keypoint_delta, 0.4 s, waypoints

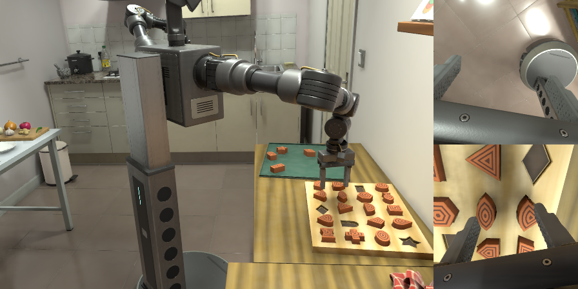R 376 565 1129, 0 100 0, -100 0 -8, 71. L -197 336 2038, 0 100 0, 58 0 -81, 110. Base. Camera 1433, -2 34 94, 100 5 0

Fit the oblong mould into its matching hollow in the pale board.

R438500654496500516502500484 L500500500 B500500500
